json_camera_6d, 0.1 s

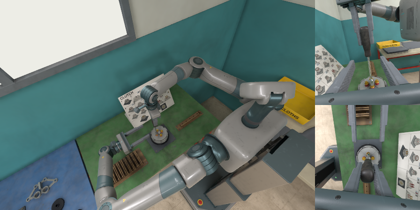R -19 104 909, 8 60 80, -40 -71 58, 29. L -83 168 928, 84 -45 30, 54 65 -54, 70. Base. Camera 1065, -8 -60 -80
{"right": {"position": [-0.019, 0.104, 0.909], "rotation": [-0.913, 0.363, -0.186, -0.401, -0.713, 0.575], "gripper": 0.029}, "left": {"position": [-0.083, 0.168, 0.928], "rotation": [-0.046, -0.614, -0.788, 0.536, 0.650, -0.538], "gripper": 0.070}, "base": [0.000, 0.000, 0.000]}

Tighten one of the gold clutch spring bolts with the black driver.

{"right": {"position": [-0.018, 0.105, 0.912], "rotation": [-0.913, 0.364, -0.185, -0.401, -0.712, 0.577], "gripper": 0.001}, "left": {"position": [-0.083, 0.168, 0.928], "rotation": [-0.046, -0.613, -0.788, 0.536, 0.651, -0.538], "gripper": 0.070}, "base": [0.000, 0.000, 0.000]}
